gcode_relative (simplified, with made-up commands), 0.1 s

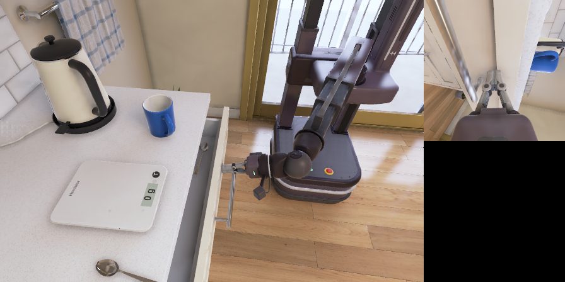R 712 -497 838, 0 -96 -26, -1 -26 96, 0. Camera 1169 -467 1415, -70 -10 -71, -14 99 -1

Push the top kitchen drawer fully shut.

G91 G1 X-0.1 Y-18.4 Z0.0 A0.0 B0.0 C0.0 S0.4
